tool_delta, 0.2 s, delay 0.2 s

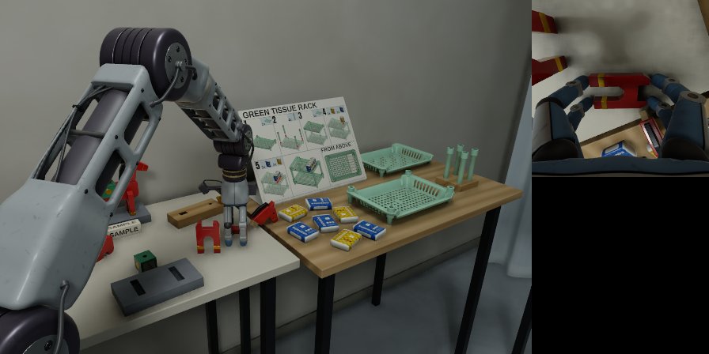R -78 539 945, 0 100 0, -4 0 100, 86, tips 18 -51 147, 18 52 147, -18 50 147, -18 -52 146. Camera 554, 0 38 93, 100 0 0

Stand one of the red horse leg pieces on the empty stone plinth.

R500500501500500500477t500521498i500468497m500469496r500532497
